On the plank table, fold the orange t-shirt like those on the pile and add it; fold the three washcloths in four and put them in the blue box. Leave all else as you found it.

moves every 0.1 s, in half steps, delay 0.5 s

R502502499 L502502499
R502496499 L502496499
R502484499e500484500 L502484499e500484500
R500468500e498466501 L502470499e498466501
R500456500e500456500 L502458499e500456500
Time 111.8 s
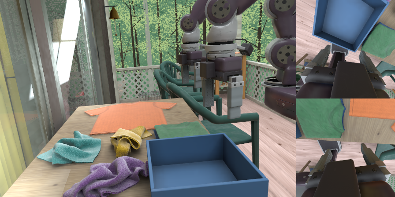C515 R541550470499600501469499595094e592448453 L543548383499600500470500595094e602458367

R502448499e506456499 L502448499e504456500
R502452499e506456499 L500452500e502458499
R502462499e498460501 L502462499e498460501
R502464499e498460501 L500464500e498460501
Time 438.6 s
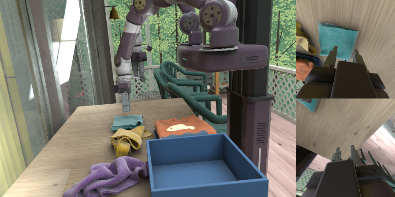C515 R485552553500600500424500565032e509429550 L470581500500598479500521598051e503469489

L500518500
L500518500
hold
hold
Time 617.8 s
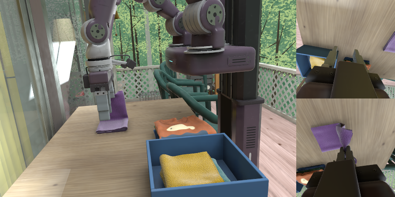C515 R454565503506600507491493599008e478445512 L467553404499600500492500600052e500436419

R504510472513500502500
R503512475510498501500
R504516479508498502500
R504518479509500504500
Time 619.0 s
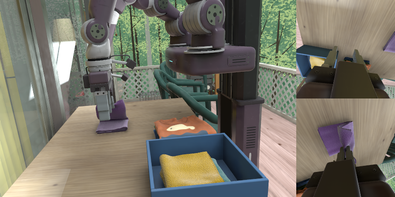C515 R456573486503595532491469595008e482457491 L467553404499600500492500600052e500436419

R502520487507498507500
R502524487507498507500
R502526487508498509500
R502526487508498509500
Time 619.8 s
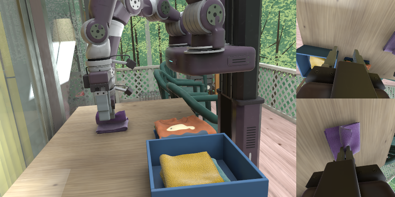C515 R456582479493590542492457590008e485469481 L467553404499600500492500600052e500436419

R501502502
hold
R502506496498500501500
R503510489497500502500
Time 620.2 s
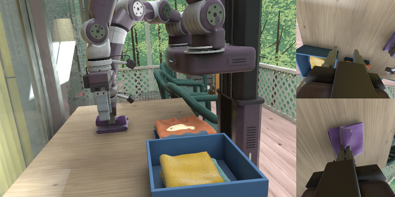C515 R457586477490588546494453588008e487475477 L467553404499600500492500600052e500436419

R503512486496500500500
R503512486494500499510
R505508492493500500503
R503504498492500498504
R503500501491500496500
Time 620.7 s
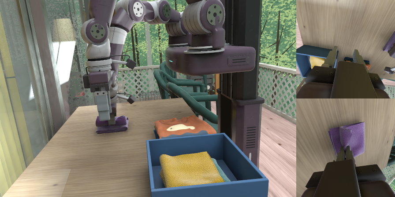C515 R457586477489588545494454589008e487476477 L467553404499600500492500600052e500436419

R503500501489500497510
R503500501490500499500
R503500498490500499500
R505502490485500495500
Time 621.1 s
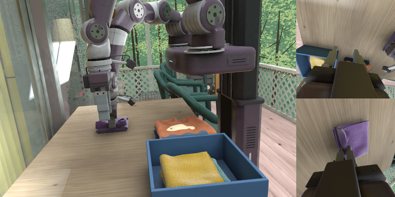C515 R457588474490590542494458590013e488477477 L467553404499600500492500600052e500436419

R510506482480500494500
R511508477477500493500
R512508478479500492500
R509506480482500494500
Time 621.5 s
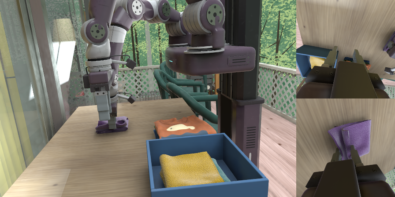C515 R458588474491593535493465593032e486474478 L467553404499600500492500600052e500436419

R505502481486500497500
R503502482489500497500
R503502482492502498500
R505504481492502498500
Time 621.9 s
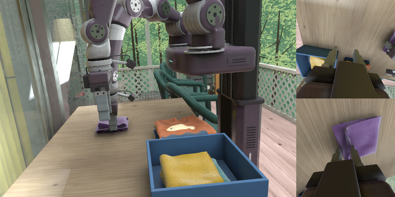C515 R460589469495598521491479597032e485471480 L467553404499600500492500600052e500436419

R504502483491500496500
R503492489492498498500
R502482496
R503478498497500499500
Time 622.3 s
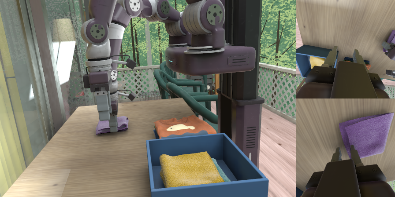C515 R460589465498599512491488599032e485471481 L467553404499600500492500600052e500436419

R502476499497502499500
R499462510496500500500
R498450523494500499500
R495444526493500500500
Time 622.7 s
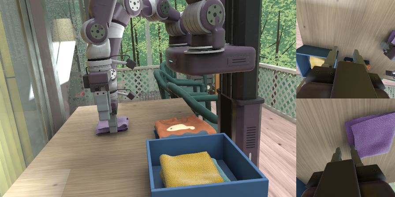C515 R461588462499600506491494599032e485470482 L467553404499600500492500600052e500436419

R495450526494500499500
R498470515
R499490506499500498500
hold
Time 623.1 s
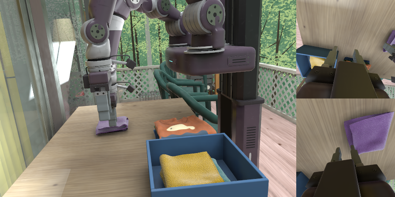C515 R461581463499600504491496600032e485464483 L467553404499600500492500600052e500436419

hold
R502490534500492500500 L497504533499502498500
R504478568500486500500 L492508564496504498500
R503472581500484500500 L490508575
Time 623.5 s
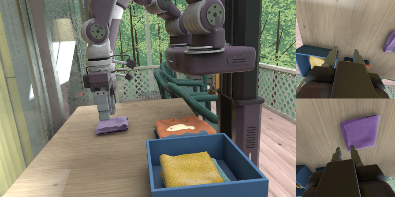C515 R459572467500600500491500600032e486454489 L467553404499600500492500600052e500436419

R503472581500482500500 L488508576497502499500
R503474578500482500500 L490510575497504499500
R503474578502484499503 L490510575497504499500
R503472581502484499500 L490508575497502499500
